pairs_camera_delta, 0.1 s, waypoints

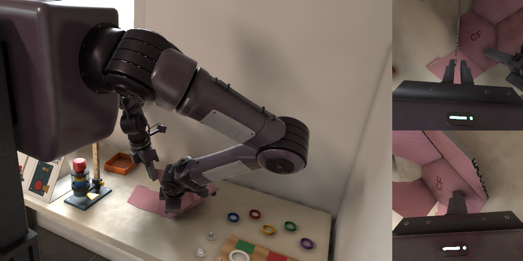R -73 250 1030, -7 56 83, -5 82 -56, 0. L -148 156 1066, 23 86 45, 52 28 -80, 12. Base. Camera 641, 9 -92 -38

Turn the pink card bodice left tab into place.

R: position x=-2 y=+9 z=+3 rotation rx=-0.5 ry=+0.1 rz=+0.3 grip=+1 | L: position x=+0 y=+0 z=+1 rotation rx=-0.6 ry=+0.1 rz=-0.2 grip=-12 | base forward=+0 left=+0 turn_left=+0.0
